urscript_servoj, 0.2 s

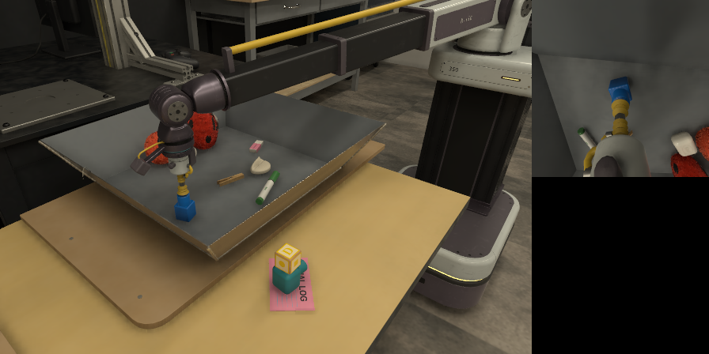R joints 18 84 246 257 0 -84 143, 978 -306 68, 0 0 -100, 32 -95 0, 0. Torso joints 480. Camera 1387 268 519, -65 -55 -52, -64 77 -1
servoj([0.3189, 1.4599, 0.246, 0.257, -0.0004, -1.4582, 2.5011])
rq_move(255)
set_torso([0.480])

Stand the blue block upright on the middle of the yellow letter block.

servoj([0.3194, 1.4548, 0.247, 0.258, -0.0002, -1.4589, 2.5021])
